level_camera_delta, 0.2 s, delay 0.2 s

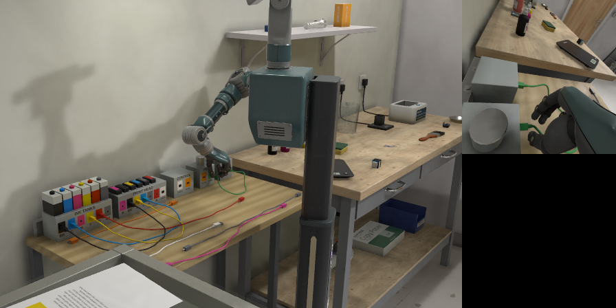R -42 690 2002, -5 97 24, 93 -4 37, 18, tips 15 30 124, 23 63 126, 6 64 125, -10 40 66, -22 39 59. Base. Camera 746, 1 29 96, 100 -2 0

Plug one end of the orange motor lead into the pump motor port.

R502479458493474496499t500499500i500500500m500500500r500500500l501500500 B500500500
